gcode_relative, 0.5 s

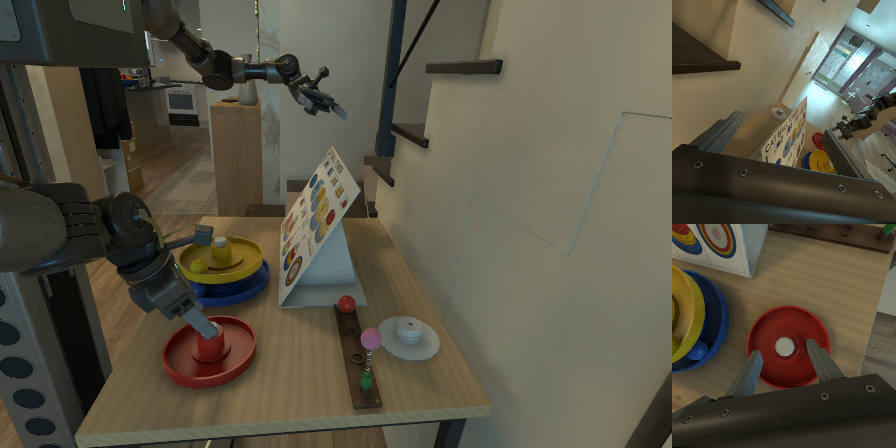R 301 -244 80, 39 23 -89, 50 -87 0, 62. L 553 332 362, 33 -92 -23, -89 -38 24, 110. Camera 439 -721 459, 14 91 -40, 99 -13 6

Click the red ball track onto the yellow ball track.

T1 G91 G1 X8.0 Y4.8 Z-38.9
T2 G91 G1 X0.0 Y0.1 Z0.0
